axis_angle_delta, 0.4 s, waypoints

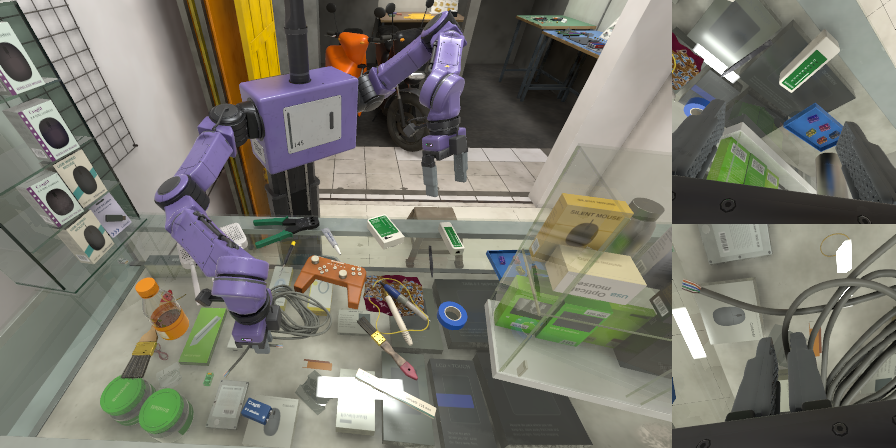R 619 -399 1018, 0 0 -100, -83 56 0, 13. L 570 119 1184, 35 1 -94, -6 100 0, 94. Base. Camera 953 -429 1608, -63 39 -67, 53 85 -1

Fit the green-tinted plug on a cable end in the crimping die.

right position: 0.0 -0.3 -0.4; rotation: -0.81 -0.58 0.09 0.4
left position: -0.1 0.0 0.1; rotation: -0.33 -0.94 0.00 0.1
base: 0.0 0.0 0.0
